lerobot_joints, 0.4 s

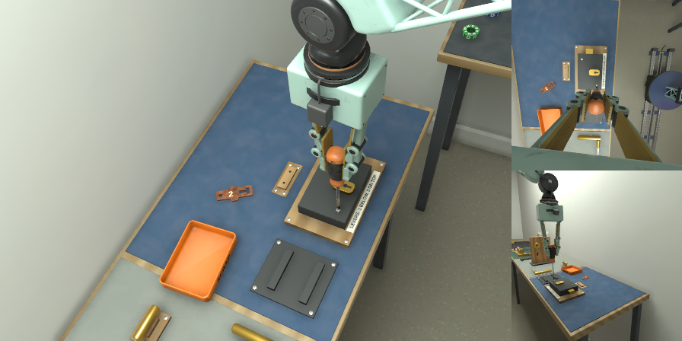R joints 10 41 83 -1 56 -93, 891 -158 221, 0 -1 -100, -99 11 0, 32. Torso joints 146. Camera 683 346 990, 35 -46 -82, -88 -45 -13
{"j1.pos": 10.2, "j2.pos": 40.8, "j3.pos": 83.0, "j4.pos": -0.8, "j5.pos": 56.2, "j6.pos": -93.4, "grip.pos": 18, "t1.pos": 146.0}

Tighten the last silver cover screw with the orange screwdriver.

{"j1.pos": 10.2, "j2.pos": 41.0, "j3.pos": 83.6, "j4.pos": -0.7, "j5.pos": 55.1, "j6.pos": -102.9, "grip.pos": 0, "t1.pos": 146.0}
